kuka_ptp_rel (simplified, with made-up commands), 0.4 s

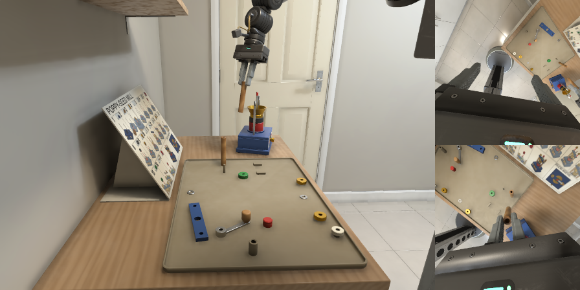R joints 48 114 -72 116 -42 10 -102, 296 -610 1149, 35 14 -93, 37 -93 0, 17. L joints 154 -13 -132 87 -26 64 -156, 454 -49 1431, 0 0 -100, 0 -100 0, 110. Torso joints 935. Base. Camera 876 193 1275, -48 -81 -34, -86 51 -1

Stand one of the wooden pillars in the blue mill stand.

R: PTP_REL {A1 -4.88, A2 8.20, A3 2.46, A4 -2.83, A5 -3.95, A6 8.90, A7 -9.71}
R: GRIP(7.6)
L: PTP_REL {A1 -0.17, A2 -0.06, A3 -0.19, A4 -0.23, A5 0.04, A6 0.09, A7 -0.15}
